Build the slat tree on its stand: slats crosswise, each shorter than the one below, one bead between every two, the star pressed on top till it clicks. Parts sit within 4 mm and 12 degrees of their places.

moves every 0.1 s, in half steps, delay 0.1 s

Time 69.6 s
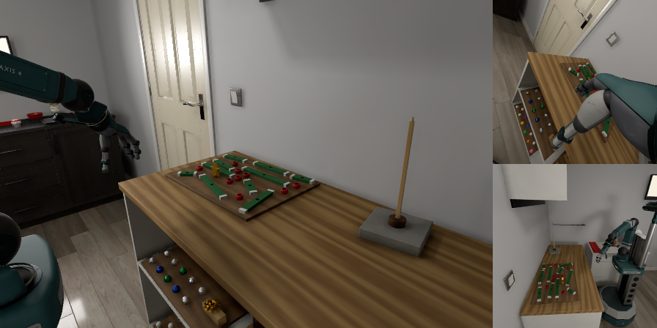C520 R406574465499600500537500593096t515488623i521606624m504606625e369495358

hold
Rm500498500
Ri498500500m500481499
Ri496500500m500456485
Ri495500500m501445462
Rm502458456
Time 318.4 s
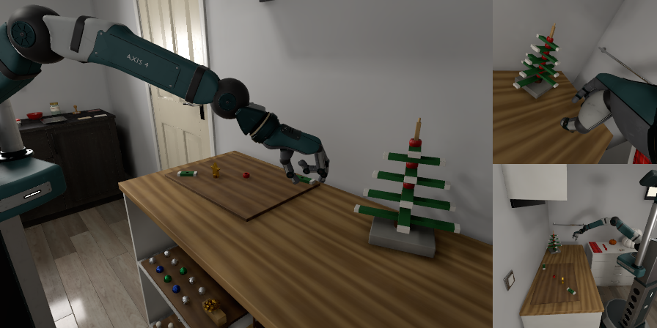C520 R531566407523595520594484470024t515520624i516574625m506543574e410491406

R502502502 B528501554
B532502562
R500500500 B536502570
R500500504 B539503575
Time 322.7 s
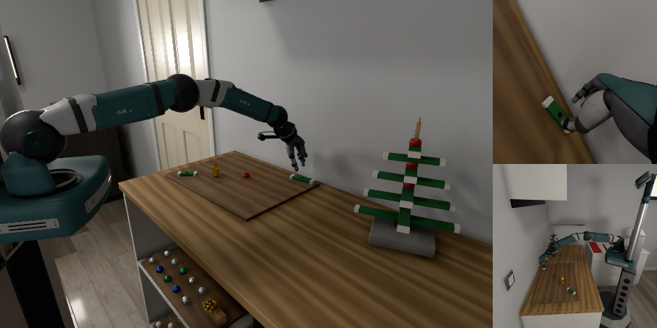C520 R547606527520597486558500582024t515520624i516574625m506543574e456526458

R502504498504506504500
R504510498506514508500
R506520496511520511500
R508524494513526513500
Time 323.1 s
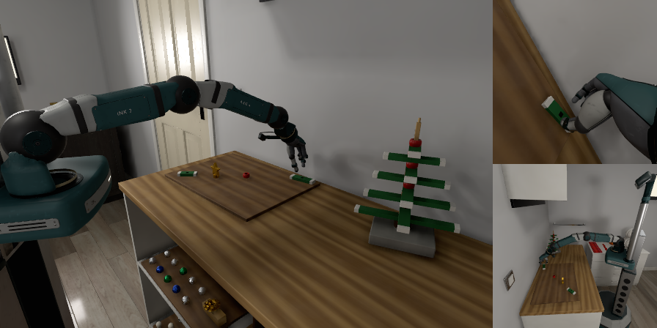C520 R547608527515598488563500577024t515520624i516574625m506543574e456529458

R508528494513524513500
R506528496511520509500
R504528498506512506500
R502526498
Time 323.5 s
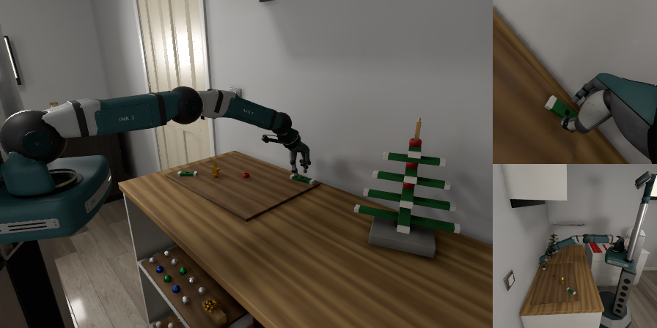C520 R548614526505600495575500566024t515520624i516574625m506543574e458536457

R500518500
R500508500t500505500i500495500
R500502500t500511500i500489500
Ri500489500
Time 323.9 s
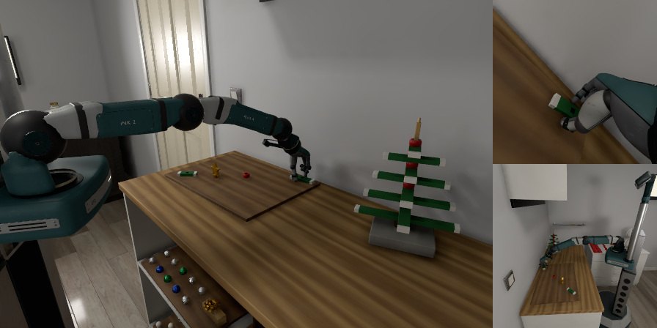C520 R548617526505600495576500566020t516522624i516571625m506543574e458539457

Rt500509501i500495500
Rt500499500i500498499
Rt500505498i501492497m500500498
Rt501511496i502486496m500500497
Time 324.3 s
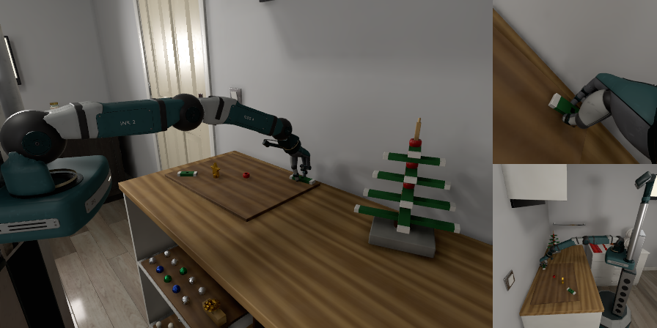C520 R548617526505600495576500566012t515527625i515566625m506543574e458539457

R500498500t501514496i502486496m500500497
R500482500t501515496i502486496m500500497
R500466498m500500497
R499464488m500500497
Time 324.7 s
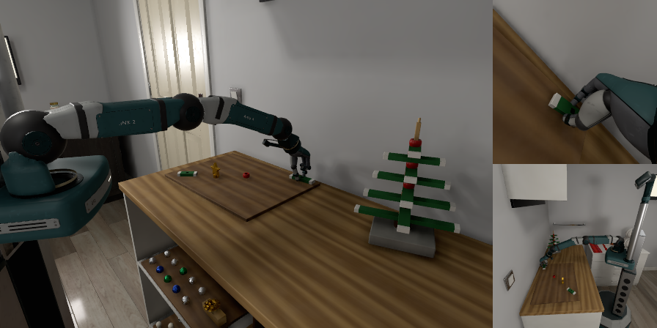C520 R548615526505600495576500566011t515528624i516564625m506544570e458535457

R501478478500502500500m500500497
R501500476
R501520480500502502500m500500497
R499530488
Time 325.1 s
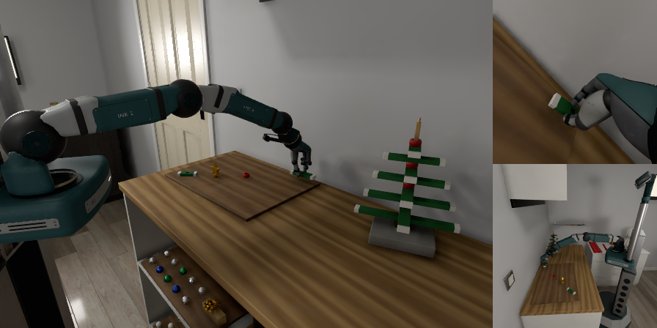C520 R548612522505600495576500565011t515528624i516564625m506544567e458529456

R500530494500500500500m500500497
R500518500496492494500
R498508500489482491500
R496502502483470485500m500501499
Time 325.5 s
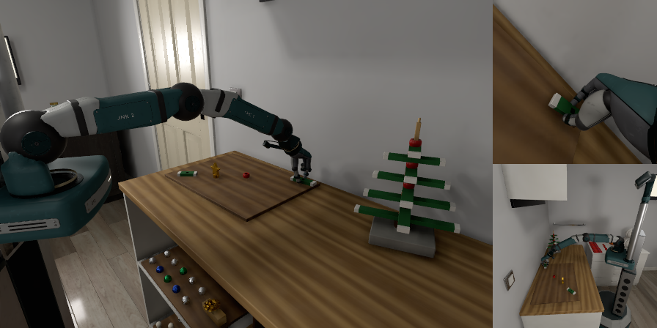C520 R548617521507599493574500567011t515528624i516564625m506544564e458531456

R494500502481460477500
R492502502478456471500
R492502502478456467500
R492504500480458463500
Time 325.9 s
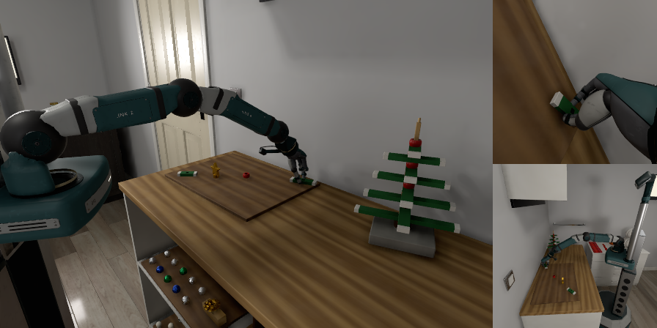C520 R548617521528594483551500586011t515528624i516564625m506545563e457527457

R492502498482460461500
R492504498483464457500
R492506498487466453500
R492508498489470451500
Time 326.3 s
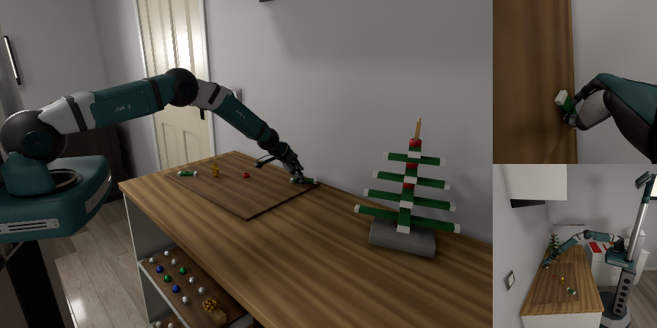C520 R547618521560579485524500597011t515528624i516564625m506545563e455521458

R492508496491476452500
R494508496494482460500
R498502498496490472500
R500486498499494484500t502515496
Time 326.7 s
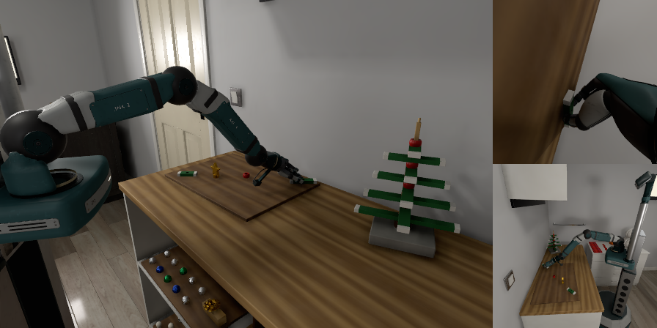C520 R547618521583555493508500600011t515528624i516564625m506545563e455522459

R500466500
R496442506500500500500
R489428513500498504500
R483412519500498506500
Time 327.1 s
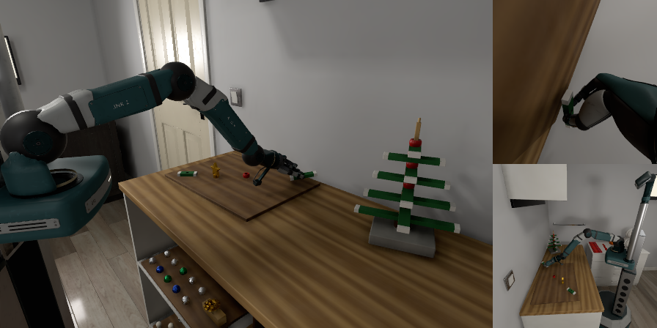C520 R546609522585552495506500600011t515528624i516564625m506545563e452514458

R479404523500498508500
R478394527500498508500
R476390529498496508500
R476388531498496506500
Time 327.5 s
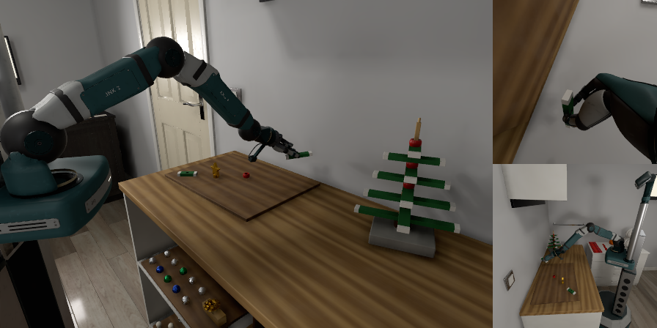C520 R541588527583556497504500600011t515528624i516564625m506545563e445498456

R474388532500496508500
R474388532500498508500
R476388529500498508500
R476392529500496506500
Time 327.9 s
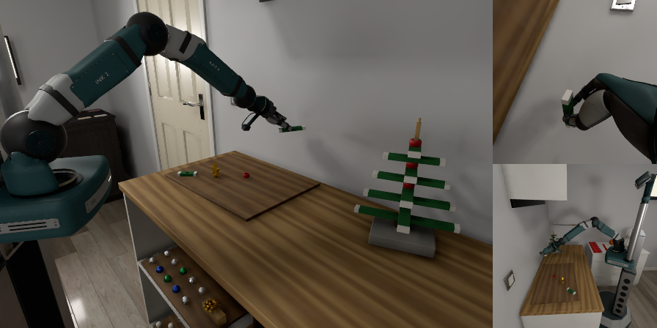C520 R536565534580560499501500600011t515528624i516564625m506545563e438487453

R476400527498496506500
R481422523498498506500
R489446517
R494474508500500502500
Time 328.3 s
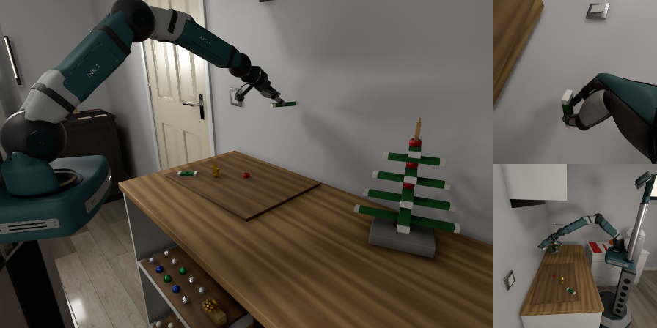C520 R531546539577564500499501600011t515528624i516564625m506545563e433482452

R498490502
Rt503515496i501487496
hold
hold
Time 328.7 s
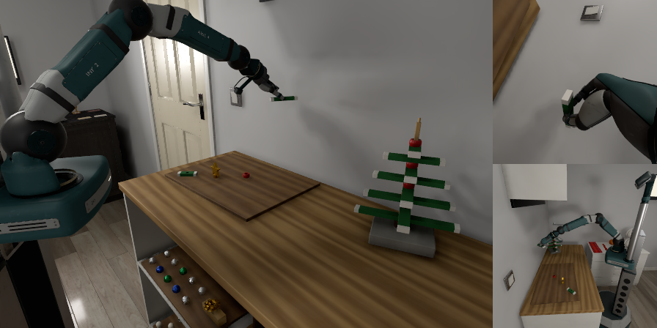C520 R531543540577564500499501600011t516528624i515564625m506545563e433481452

hold
hold
R500502500
hold
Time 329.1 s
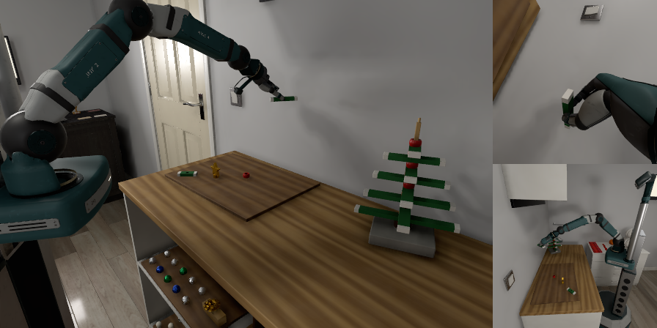C520 R531544540577564500499501600011t517528624i515564625m506545563e433481452

hold
hold
R483496485
R462494468t500515495
R435490450500498500500
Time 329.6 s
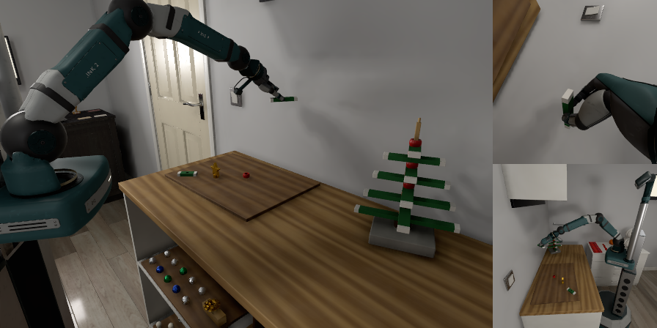C520 R528544538577564500499501600011t517528624i515564625m506545563e430477449

R416488435500498500500
R406488425500498500500
R401488422
R403488423498498502500
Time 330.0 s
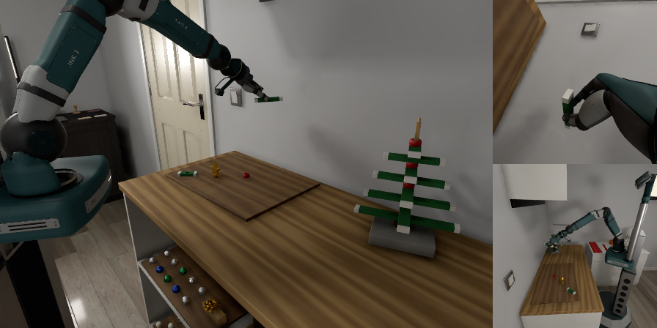C520 R510541524577563502497500600010t516529624i515564625m506545563e416464436

R410488429498498502500
R429490442
R452494459498498502500t500514496i502486496
R477498479
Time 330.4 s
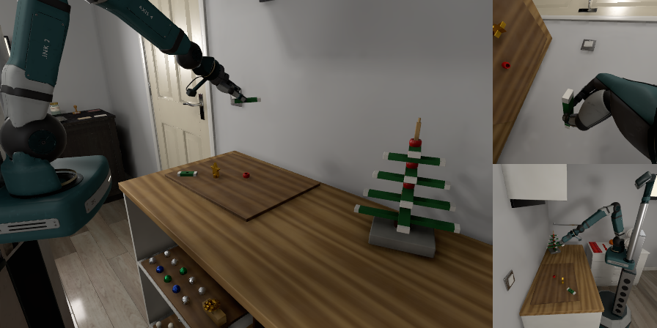C520 R493539511577564503496500600010t516529624i515564625m506545563e404457424

hold
R500500500500500500500
hold
hold
